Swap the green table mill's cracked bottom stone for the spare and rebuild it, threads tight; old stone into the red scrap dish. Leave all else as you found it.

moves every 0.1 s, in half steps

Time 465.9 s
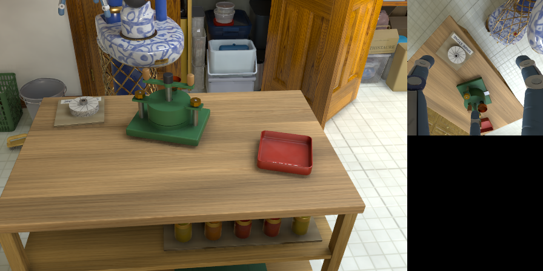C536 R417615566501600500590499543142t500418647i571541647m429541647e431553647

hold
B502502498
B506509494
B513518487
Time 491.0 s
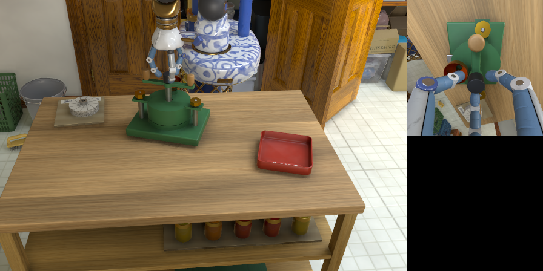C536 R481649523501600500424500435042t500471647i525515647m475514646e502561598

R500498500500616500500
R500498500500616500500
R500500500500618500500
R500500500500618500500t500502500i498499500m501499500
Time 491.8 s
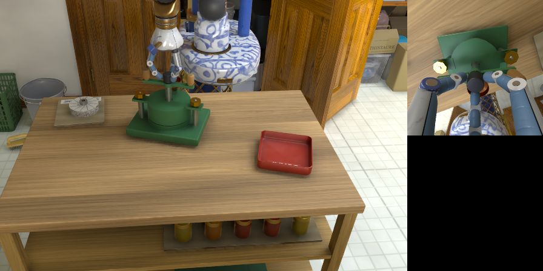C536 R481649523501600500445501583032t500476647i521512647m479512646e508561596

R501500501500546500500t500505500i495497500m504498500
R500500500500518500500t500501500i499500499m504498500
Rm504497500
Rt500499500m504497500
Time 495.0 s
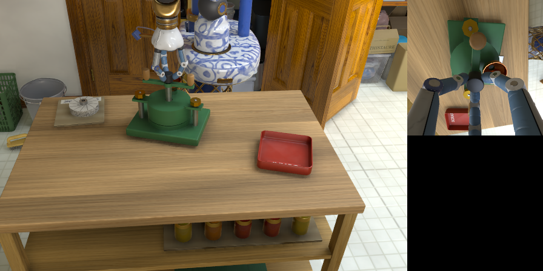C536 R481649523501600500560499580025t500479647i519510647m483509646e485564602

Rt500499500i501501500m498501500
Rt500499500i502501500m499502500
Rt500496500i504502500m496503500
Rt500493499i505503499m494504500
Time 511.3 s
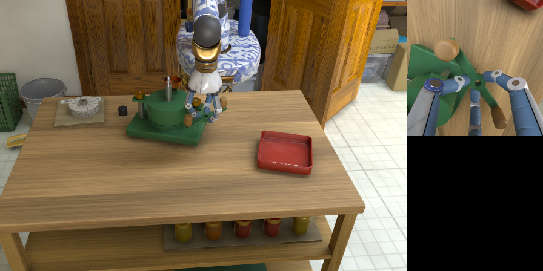C536 R509671496501600501476501403022t500483644i522511647m486508645e506580574

R519610480499440499500t501509496i476487486m515500494
R512600489499456499500
R504576496497476500500
R500548500t501508496
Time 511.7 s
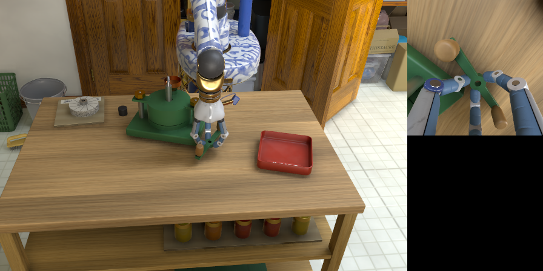C536 R512690494501600500503500400022t500483644i521511647m486508645e505590567

R499526501
R499514501t501508496m515501494
R500508500t501508497i475487486
Rt501508497m514501495
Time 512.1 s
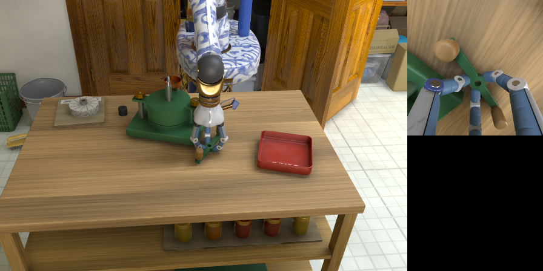C536 R512693494501600500503499400022t500483645i521511647m486508645e505591566

Rt501508497
Rt501508496
Rt501506497i481490490m511500496
Rt500502499i493496497m504500498
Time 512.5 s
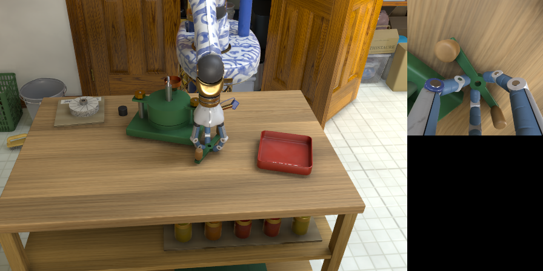C536 R512693494501600499503499400022t500483645i521511646m485508645e505591566

R500502500501498501500t500499500i501500500m500501500
Rt500499500i501501500m499501500
R501502501501498499500t500498500i501501500m499502500
R501500501501498499500t500498500i502501500m498502500
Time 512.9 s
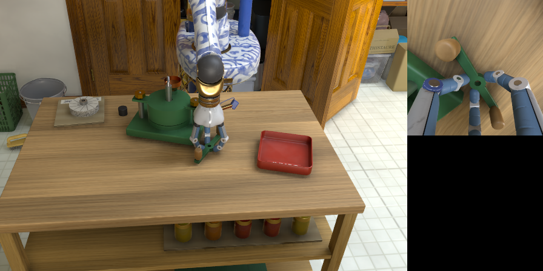C536 R512693494501600500504500400026t500481645i522513646m483508645e504591566

R500500500500496500500t500493500i505503500m494505500
Rt500486501i510505501m488509501
R500496500500498500500t500488501i510506500
R500480500t500493501i509506500m493504501
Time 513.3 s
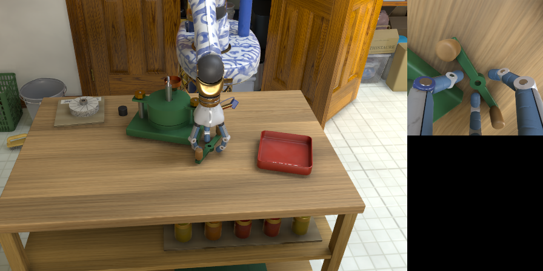C536 R512692494501600500506500400050t500468646i531517646m473516646e504591566

R499458501500504500500t500503500i499500500m502498500
R496428504500520500500t500504500i491495500m503498500
R490402509501542501500t500504500m504498500
R481388520501562501500t500504500i496498500m503498500
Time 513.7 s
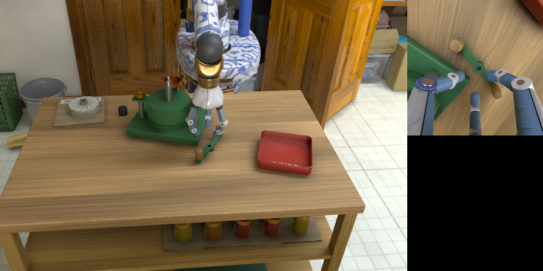C536 R510675495501600500485500401041t500472646i525514646m476514646e505584571

R469384531500574500500i496498500m503498500
R456392543500578500500t500503500i495497499m504497499
R445400556501580499500t500501500i498499500m501499500e492442562
R435414565501578499500t500503499i496498499m504498499
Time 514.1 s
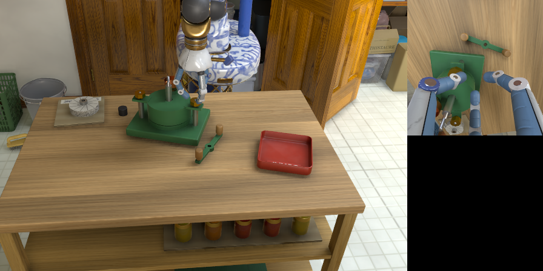C536 R500653505501600499433500425034t500475646i522512646m479512646e505571583

R427426572503578500500t500509497i489494496m511494496
R426444576503574500500t500502500i497499500m502499500
R427464572503566500500t500497502i503502502m497502502
R442486555500542500500i506503502
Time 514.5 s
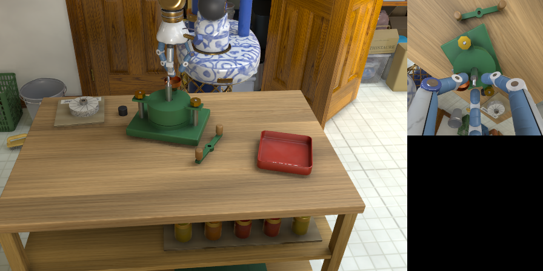C536 R484642520501600500405501467028t500477646i519511646m481511646e504562596

R463502537501520501500t500497501i504502501
R484506518
hold
hold
hold
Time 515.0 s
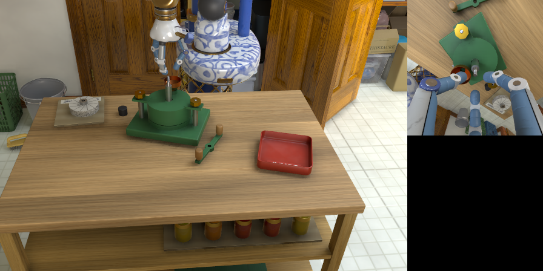C536 R481643523500600500404500472033t500475647i521512646m479512647e503560599

R500512500
R500528500500498500500
R500548500
R501562499499498499500
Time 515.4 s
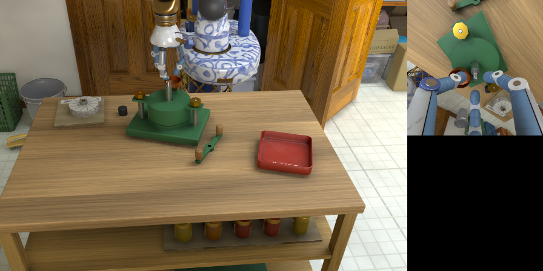C536 R481649523500600500404501471033t500475647i521512646m479512647e503561598

R501558499499498499500
R500544500500498500500
R500526500500498500500
R500516500t500503500i498499500m503498500
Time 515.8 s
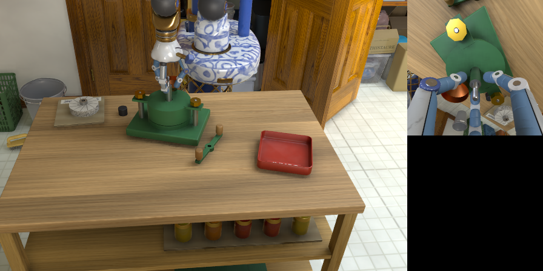C536 R481659523501600500405501470033t500475647i521512646m479512647e502563595

Rt500509500i493496500m505497500
Rt500510500i491495500
R500500500500502500500t500505500i496497500m505497500
Rt500504500i496497500m505497500
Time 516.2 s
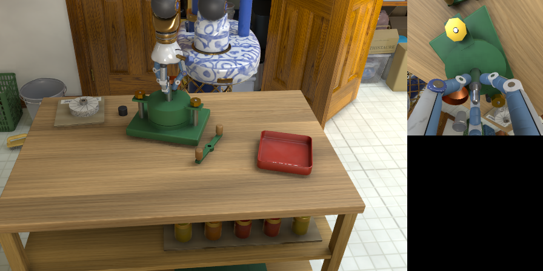C536 R481660523501600500405501470019t500484647i515509647m484510647e502563595

R500500500500502500500t500503498i497498498m504498498
R500498500500504500500t500506497i492496496m507496496
Rt500508496i489494494m509494494
Rt500508496i489494494m510494494
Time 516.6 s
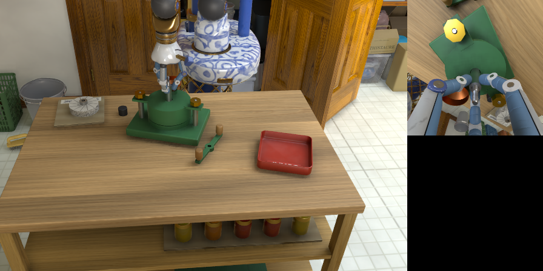C536 R481660523501600500404501472015t500485646i514508646m486508646e502563594

Rt500508496
hold
R499498501t500508496
R499486501
